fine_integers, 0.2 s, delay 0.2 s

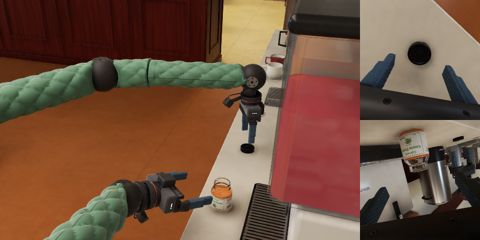R 739 451 104, 62 74 -24, -77 64 0, 110. L 817 840 69, 2 0 -100, -41 91 -1, 80. Camera 961 -311 738, -29 83 -48, 95 32 0
73939,45107,10442,-7880,16856,6132,11000,81700,84027,6850,-6538,30577,-86,7987

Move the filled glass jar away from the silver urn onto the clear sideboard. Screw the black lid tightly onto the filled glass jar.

74258,45408,9846,-7882,16856,6124,9400,81695,84062,6058,-6530,30575,-87,7187
